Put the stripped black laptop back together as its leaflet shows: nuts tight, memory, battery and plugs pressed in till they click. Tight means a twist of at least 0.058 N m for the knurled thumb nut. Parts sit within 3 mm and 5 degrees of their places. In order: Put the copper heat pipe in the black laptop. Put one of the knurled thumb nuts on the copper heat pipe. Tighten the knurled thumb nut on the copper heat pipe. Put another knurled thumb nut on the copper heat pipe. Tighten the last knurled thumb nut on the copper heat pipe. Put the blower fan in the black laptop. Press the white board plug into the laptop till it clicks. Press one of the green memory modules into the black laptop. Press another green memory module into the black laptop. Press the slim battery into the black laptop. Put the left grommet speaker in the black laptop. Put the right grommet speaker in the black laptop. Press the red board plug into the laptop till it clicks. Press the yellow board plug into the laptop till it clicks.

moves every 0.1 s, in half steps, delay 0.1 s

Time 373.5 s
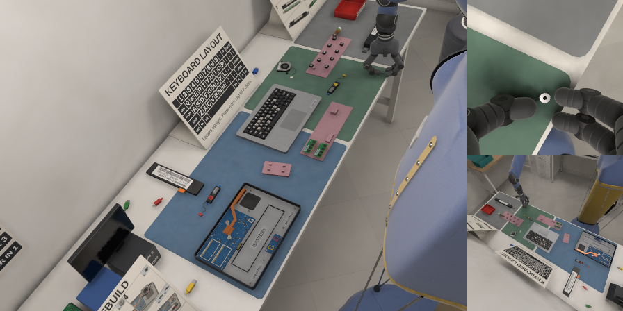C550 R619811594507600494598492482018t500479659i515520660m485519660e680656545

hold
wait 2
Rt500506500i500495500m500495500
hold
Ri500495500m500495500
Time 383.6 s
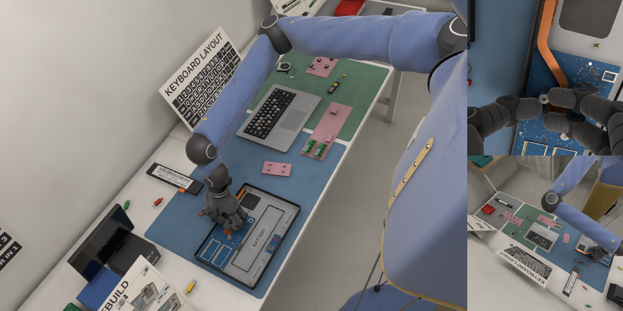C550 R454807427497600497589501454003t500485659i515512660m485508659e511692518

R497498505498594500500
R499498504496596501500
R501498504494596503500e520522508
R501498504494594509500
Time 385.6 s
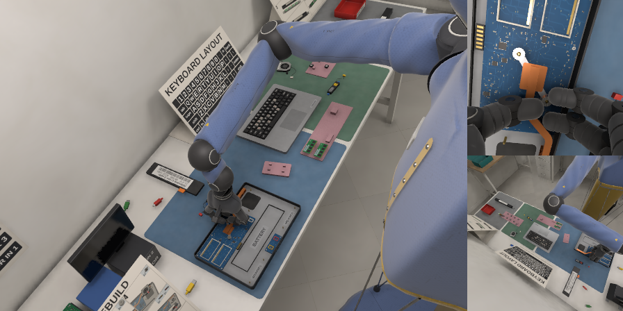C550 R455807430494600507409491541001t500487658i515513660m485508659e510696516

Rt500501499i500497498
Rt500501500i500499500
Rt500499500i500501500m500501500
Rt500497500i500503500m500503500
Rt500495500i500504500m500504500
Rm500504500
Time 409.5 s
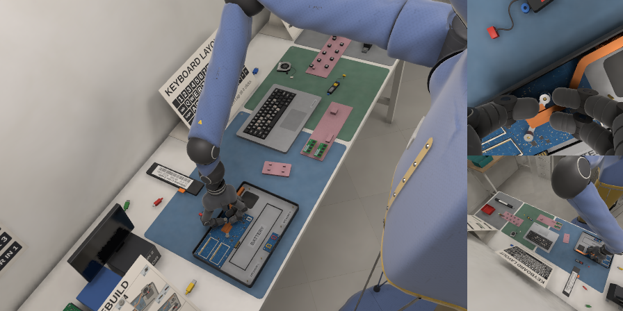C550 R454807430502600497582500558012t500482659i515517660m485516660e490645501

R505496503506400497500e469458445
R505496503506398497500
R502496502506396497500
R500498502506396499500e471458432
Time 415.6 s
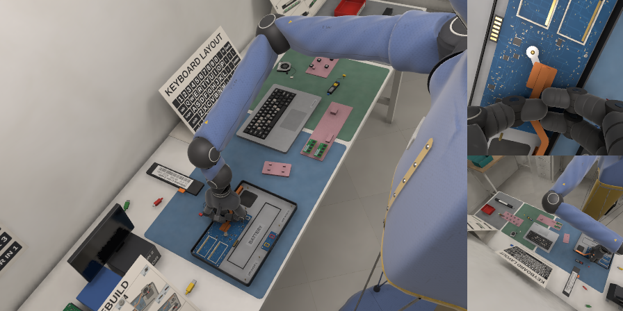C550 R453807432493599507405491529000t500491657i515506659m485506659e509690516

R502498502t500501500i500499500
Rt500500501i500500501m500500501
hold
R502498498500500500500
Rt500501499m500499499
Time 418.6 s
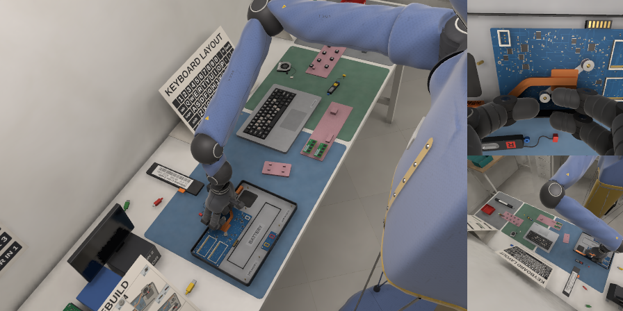C550 R450806433487599503453496412012t500482659i515516660m485516660e505673518

R499496494503410493500
R501498494505408493500
R500498492506406491500e475468478
R500498492507404493500e470458473
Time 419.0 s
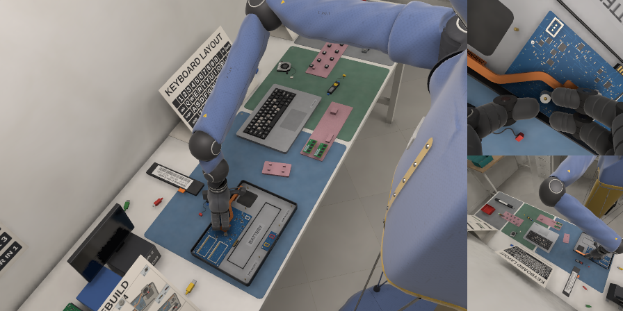C550 R450807432491600498512499401012t500482659i515516660m485516660e504669517

R502498491506404497500
R507496495504404499500
R507496497502404502500e490470490
R506498497502404502500e488462488
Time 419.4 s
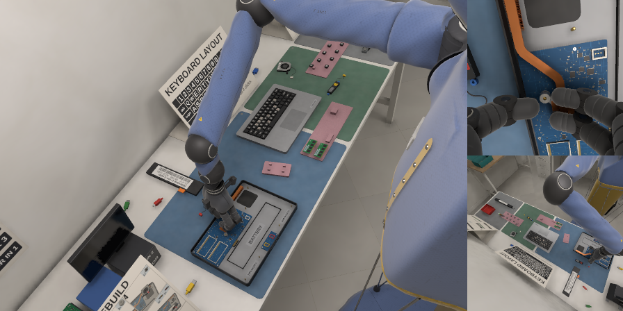C550 R451807431496600498581502442012t500482659i515516660m485516660e498659512

R506498497500404500500
R506496497500404498500
R506496499502404498500e481464475
R506498501502402498500
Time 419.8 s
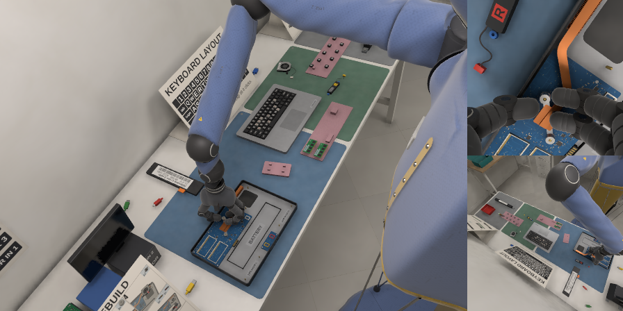C550 R452807431499600496600501503012t500482659i515516660m485516660e495653509

R506498499502400498500e474460462
R506496501504400497500
R504496501506400497500
R504498501506398497500e468458441
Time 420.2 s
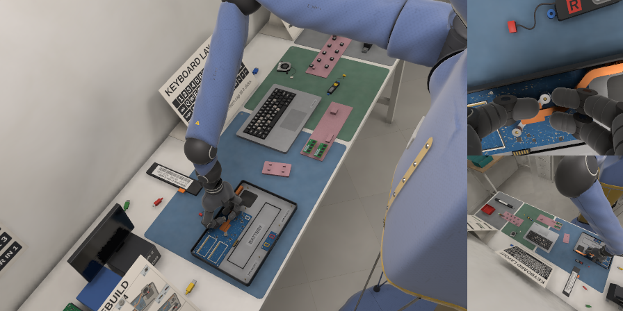C550 R453807432504600499563498578012t500482659i515516660m485516660e488641497

R503496504506396497500
R503498504508394498500
R501498504506396501500
R499496504504398501500e481462447
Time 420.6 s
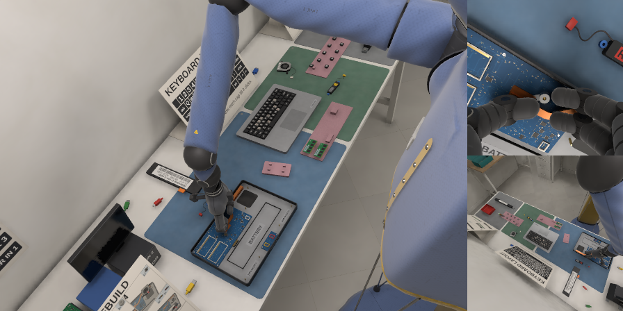C550 R453807433503600506487494599012t500482659i515516660m485516660e482631483

R499496504504402501500e489472465
R500496500505416503500e501508506
R500498500502434502500e515536548
R498502502502458500500e519544555
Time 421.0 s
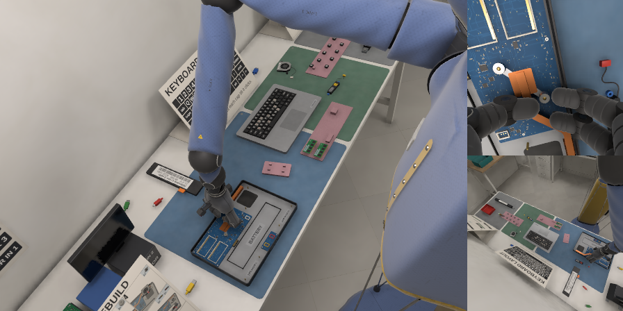C550 R453806434497600509431492572012t500482659i515516660m485516660e481628480

R498502502500482502500e513534536
R502502498e505524517
Re501514506
hold
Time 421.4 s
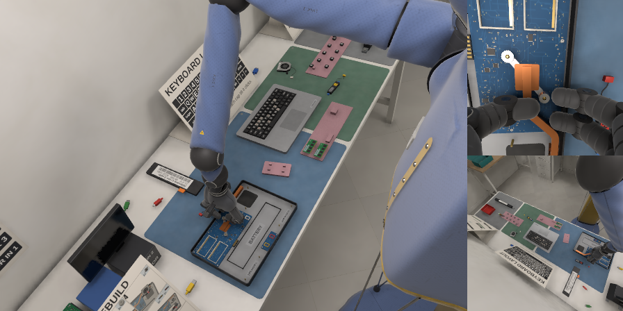C550 R452807434495600508419491557011t500483658i515516660m485516660e484635488

Rt500499501
Ri500499500m500499500
Rt500504501i500495500m500495500
hold
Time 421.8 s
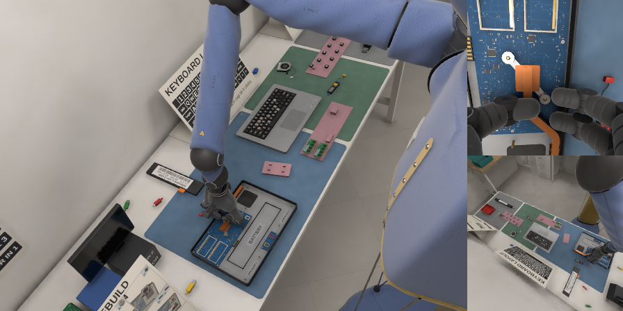C550 R452807434495600508419491558009t500483658i515515660m485515660e484635489

Ri500495500m500495500
Rt500498501i500495500m500495500
Rt500498500i500500499m500495500
Rt500501499i500498498m500499499
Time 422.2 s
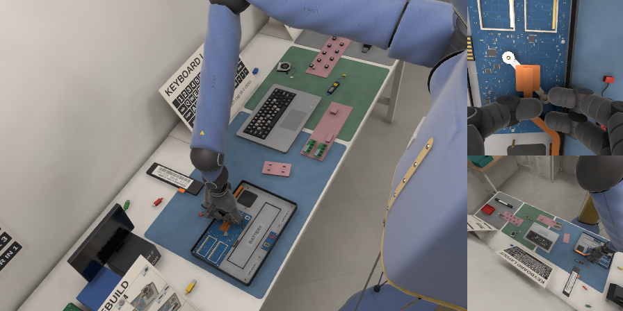C550 R452807434495600509419491558003t500485658i515512661m485509660e484635489

Rt500503498i500498498
Rt500503499m500501499
R502498498500514500500m500500499e512532528
R503498495500538498500i500497499e526572558
R504498497500564498500e528584558
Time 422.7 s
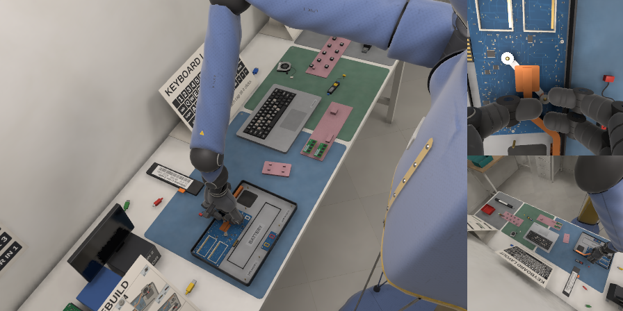C550 R452807434496600509424491564003t500485658i515513660m485509659e486642495

R503498495498586498500t500503499
R503500493496600499500
R500500492496606499500
R501500494496606499500
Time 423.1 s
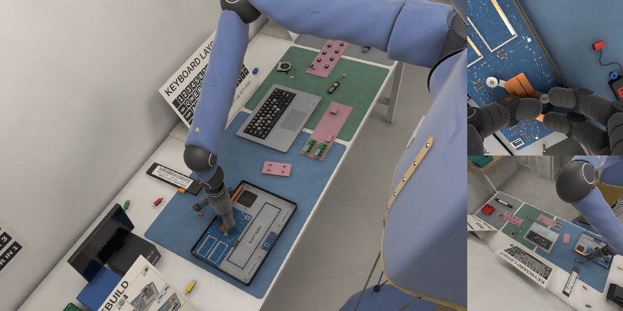C550 R453807433503600507480494598003t500485658i515512660m485509659e491654503

R499500494494606501500e527544535
R499500494494606503500
R497498494496604503500
R497498496496602503500
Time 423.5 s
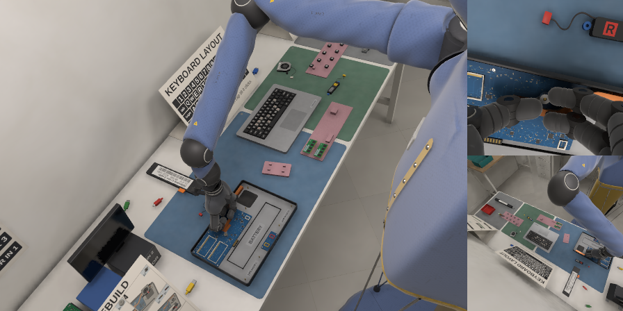C550 R453807432504600499558498582003t500485659i515512661m485509659e498664511

R497498496496598503500
R497498496496596503500i500496498m500499500e527540523
R497500496499598504500t500504498
R497498496501598504500
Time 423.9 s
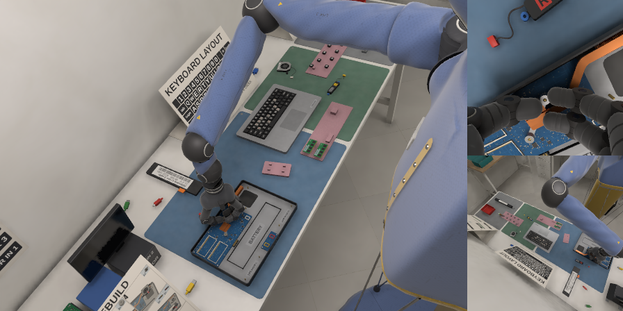C550 R452807431501600496596500529002t500485659i515512660m485509659e502670516

R497498496500594502500e514532508
R497498496498588500500e504512501
R496498499498584500500
R496498499498586498500e506522501
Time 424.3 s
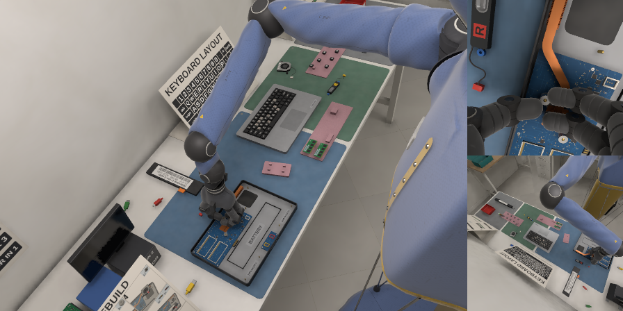C550 R451807431497600497588502452001t500486659i515512660m485508659e506677518

R496498501498592498500
R496498501498594500500
R498498502495596505500
R498498502494596509500e530532521
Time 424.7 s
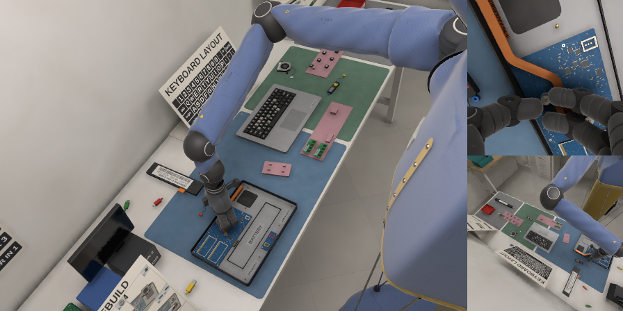C550 R450807432495600498535500406001t500486659i515512660m485508659e509684519

R501498504496592509500
R500498502496590509500
R500498502497588507500e510526500
R500498502497588505500
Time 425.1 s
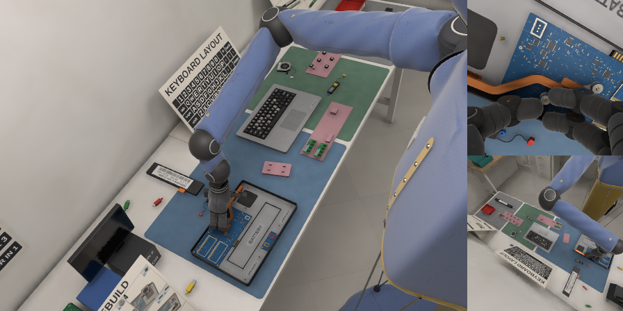C550 R450807433488599501466496406001t500486659i515512660m485508659e512690521

R500500502497588505500e498520490
R502498502496588503500
R502498502498588502500
R502500502494590501500
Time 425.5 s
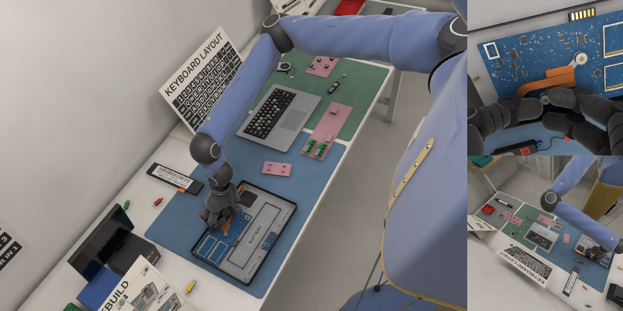C550 R451807434488599506415493448001t500486659i515512660m485508659e512694518

R505500503490596502500e508520498
R505500503490590500500e502502502
R504500501492574502500e486466501
R504498499496550501500e477450498
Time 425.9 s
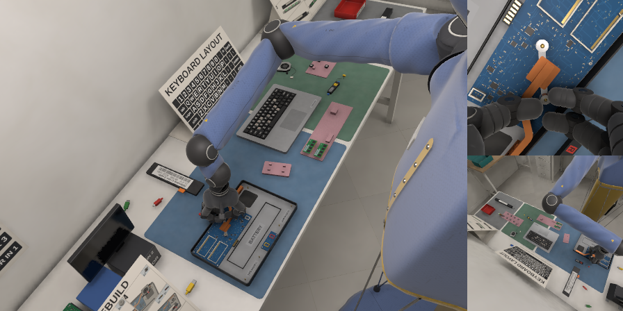C550 R452807434492599507401492508002t500486658i515512660m485508659e512696517

R502498500500522500500
hold
hold
Rt500503499i500497499
